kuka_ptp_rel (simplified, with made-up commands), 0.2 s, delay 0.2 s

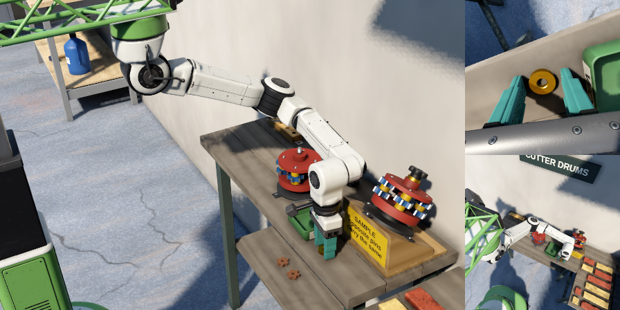R joints 5 68 98 84 -68 -80 -81, 627 -386 14, 0 0 -100, 18 98 0, 48. Torso joints 512. Base. Camera -22 -1310 990, 34 78 -52, 90 -44 -7

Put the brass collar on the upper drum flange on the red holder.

GRIP(22.2)
